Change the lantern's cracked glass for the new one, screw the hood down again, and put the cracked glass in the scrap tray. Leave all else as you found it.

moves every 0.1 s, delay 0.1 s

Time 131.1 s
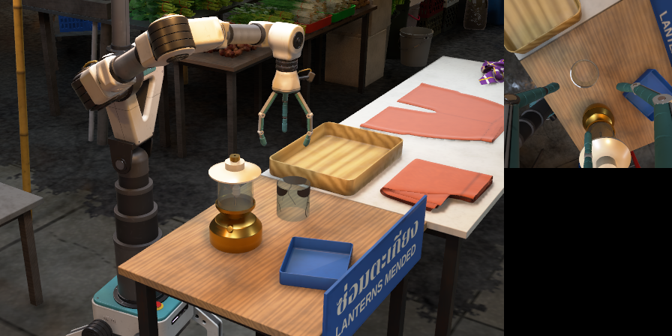C525 R531713759499600500499499400121t500433700i558533699m442534700e459623705

R516563518501493499500
R511563513500493499500
R506556509500492499500
R503546506500492499500
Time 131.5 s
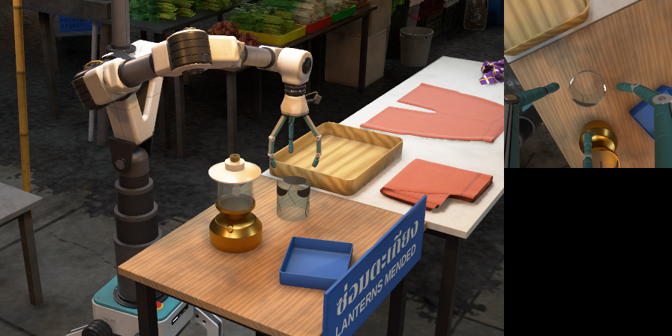C525 R536733763499600500507500400121t500433700i558533699m442534700e468633708

R501529503
R499515502
hold
hold
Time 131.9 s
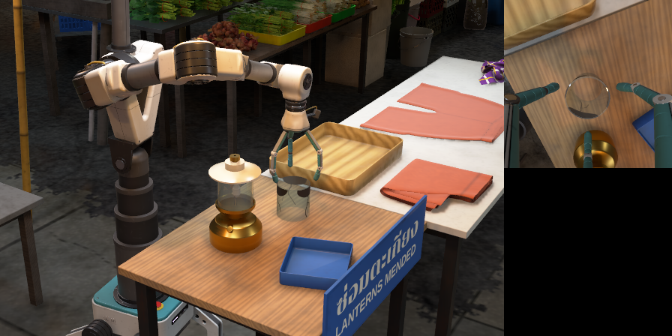C525 R536740764500600500511500401121t500433700i558533699m442534700e470637708

hold
hold
R500509502
R499519502e506509503
R499530502
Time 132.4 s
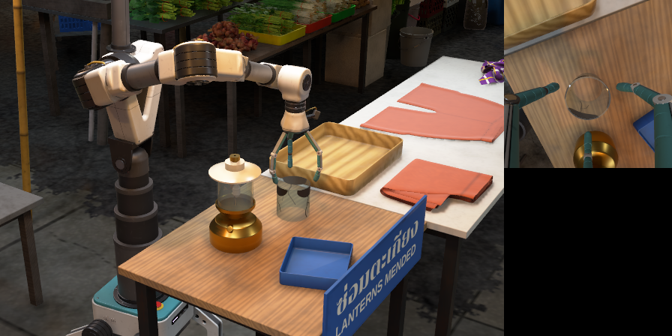C525 R536743764500600500511500401121t500433700i558533699m442534700e470638708

R500534501
R500532502
R499527502
R499517502
